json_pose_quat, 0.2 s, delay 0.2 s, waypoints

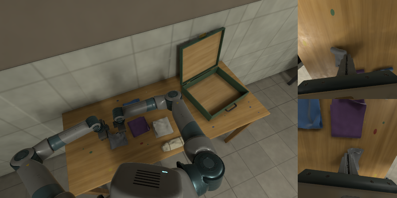R 541 49 78, 1 12 -99, -100 0 -1, 4. L 540 133 79, 0 -15 -99, 100 1 0, 4. Base. Camera 61 -27 1168, 52 -16 -84, -36 -93 -4
{"right": {"position": [0.541, 0.049, 0.078], "rotation": [0.046, -0.707, 0.705, 0.042], "gripper": 0.004}, "left": {"position": [0.540, 0.133, 0.079], "rotation": [0.055, 0.702, 0.708, -0.054], "gripper": 0.004}, "base": [0.000, 0.000, 0.000]}

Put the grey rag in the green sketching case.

{"right": {"position": [0.529, 0.048, 0.137], "rotation": [0.034, -0.704, 0.708, 0.043], "gripper": 0.005}, "left": {"position": [0.525, 0.132, 0.137], "rotation": [0.058, 0.705, 0.704, -0.060]}}
